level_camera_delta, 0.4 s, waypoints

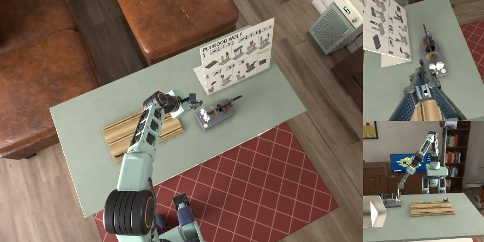R 60 888 322, 52 80 29, 48 1 -88, 5. Base. Camera 1153, 0 96 26, 100 0 0

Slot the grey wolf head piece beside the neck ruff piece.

R542502486499499499495 B500500500
